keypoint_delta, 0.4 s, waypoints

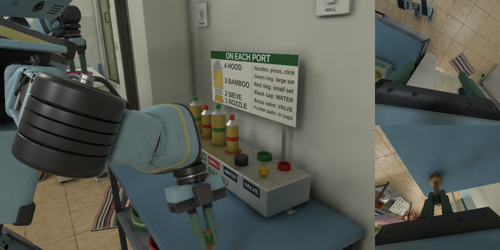R 15 399 488, 20 90 -38, 89 0 46, 16. L -450 117 1199, 0 100 1, -66 -1 75, 110. Base. Camera 463, -2 30 95, 100 7 0

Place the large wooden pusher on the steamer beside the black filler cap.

R501492502514500507486500493 L500500500 B500500500
